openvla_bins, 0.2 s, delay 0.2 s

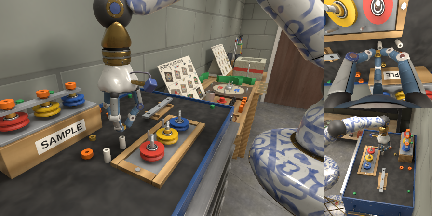R -100 38 464, -2 91 41, -89 17 -42, 14, tips 0 -14 147, 13 8 147, -13 7 147. Base. Camera 295, 1 -91 -41

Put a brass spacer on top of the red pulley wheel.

148 127 112 128 124 126 0 128 128 128 128 128 128 128 128 128 128 128 128
